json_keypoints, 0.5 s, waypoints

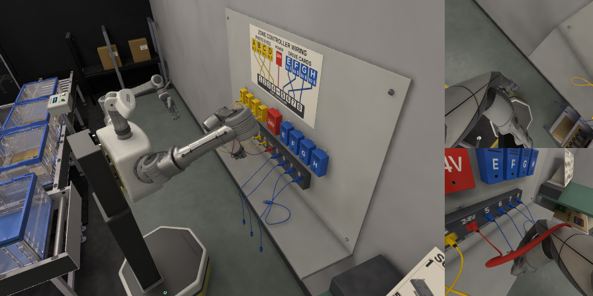R 523 -204 961, 37 13 -92, 5 -99 -12, 0, tips 18 39 122, 19 61 123, 7 49 68, -11 46 60. L 463 408 990, -24 -90 -38, -37 -28 89, 104, tips 9 10 133, 25 -112 135, 6 -113 135, -11 -113 131. Base. Camera -129 -1095 1856, 42 68 -60, 81 -58 -10
{"right": {"points": [478.6, -219.5, 1071.7, 522.7, -193.8, 962.6, 523.6, -213.6, 960.2], "thumb": [17.8, 39.1, 121.9], "index": [19.2, 60.7, 123.3], "middle": [7.2, 48.6, 67.7], "ring": [-10.7, 46.1, 60.4]}, "left": {"points": [491.2, 515.4, 1035.6, 440.0, 390.8, 1044.9, 486.0, 425.2, 935.3], "thumb": [8.8, 10.0, 133.1], "index": [24.9, -112.4, 134.9], "middle": [6.5, -112.6, 135.3], "ring": [-11.4, -113.2, 131.3]}, "base": [0.0, 0.0, 0.000]}

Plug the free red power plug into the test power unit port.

{"right": {"points": [554.6, -248.8, 1146.9, 634.8, -216.5, 1063.1, 630.6, -234.1, 1054.6], "thumb": [19.8, 60.6, 112.3], "index": [23.4, 40.4, 110.8], "middle": [7.3, 47.8, 68.4], "ring": [-10.6, 45.3, 61.0]}, "left": {"points": [491.3, 515.4, 1035.7, 440.1, 390.8, 1044.9, 486.0, 425.3, 935.3], "index": [24.9, -112.5, 134.8]}, "base": [0.1, 0.0, 0.000]}
